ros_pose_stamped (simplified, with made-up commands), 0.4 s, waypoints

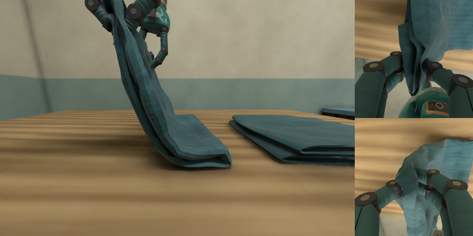R 585 -112 212, 4 13 -99, -35 -93 -14, 4, tips 0 -14 145, 12 7 146, -12 5 147. L 383 -28 213, 6 14 -99, -35 -92 -15, 4, tips 0 15 145, 12 -5 147, -12 -5 147. Base. Head -22 12. Camera 174 -35 118, 91 -37 -21, -37 -93 0
right_pose: {position: {x: 0.5854, y: -0.1120, z: 0.2115}, orientation: {x: -0.981, y: 0.181, z: -0.010, w: 0.068}}
right_gripper: {position: 0.0035}
right_thumb: {thumb_x: 0.0000, thumb_y: -0.0144, thumb_z: 0.1452}
right_index: {index_x: 0.0115, index_y: 0.0071, index_z: 0.1460}
right_middle: {middle_x: -0.0115, middle_y: 0.0054, middle_z: 0.1470}
left_pose: {position: {x: 0.3831, y: -0.0285, z: 0.2130}, orientation: {x: -0.980, y: 0.181, z: -0.016, w: 0.076}}
left_gripper: {position: 0.0035}
left_thumb: {thumb_x: 0.0000, thumb_y: 0.0154, thumb_z: 0.1455}
left_index: {index_x: 0.0115, index_y: -0.0051, index_z: 0.1469}
left_middle: {middle_x: -0.0115, middle_y: -0.0053, middle_z: 0.1467}
base: {forward: 0.0000, left: 0.0000, turn_left: 0.000}
head: {pan: -0.383, tilt: 0.210}

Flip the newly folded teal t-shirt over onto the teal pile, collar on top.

right_pose: {position: {x: 0.5864, y: -0.1099, z: 0.2366}, orientation: {x: -0.980, y: 0.181, z: -0.014, w: 0.087}}
right_gripper: {position: 0.0000}
right_thumb: {thumb_x: 0.0000, thumb_y: 0.0009, thumb_z: 0.1384}
right_index: {index_x: 0.0115, index_y: -0.0036, index_z: 0.1410}
right_middle: {middle_x: -0.0115, middle_y: -0.0075, middle_z: 0.1406}
left_pose: {position: {x: 0.3842, y: -0.0263, z: 0.2382}, orientation: {x: -0.978, y: 0.181, z: -0.020, w: 0.099}}
left_gripper: {position: 0.0000}
left_thumb: {thumb_x: 0.0000, thumb_y: -0.0005, thumb_z: 0.1382}
left_index: {index_x: 0.0115, index_y: 0.0076, index_z: 0.1402}
left_middle: {middle_x: -0.0115, middle_y: 0.0071, middle_z: 0.1405}
base: {forward: 0.0000, left: -0.0001, turn_left: 0.000}
head: {pan: -0.380, tilt: 0.210}
